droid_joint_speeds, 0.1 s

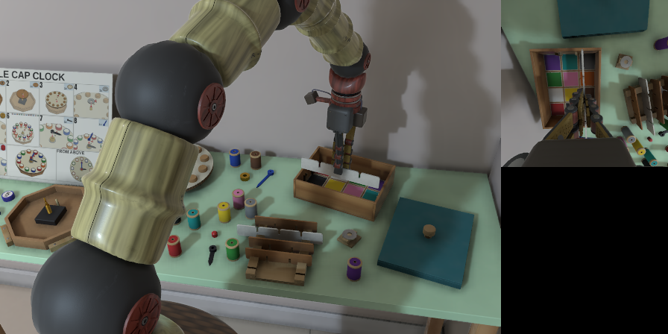R joints 11 46 21 64 1 49 87, 742 -129 104, -2 1 -100, -99 15 2, 2. Torso joints 277. Base. Camera -217 -280 843, 74 29 -61, 33 -94 -5

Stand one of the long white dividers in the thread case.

[0.00, 0.17, -0.10, -0.19, -0.02, 0.16, 0.04, 1.00, 0.000, 0.000, 0.000, 0.00]
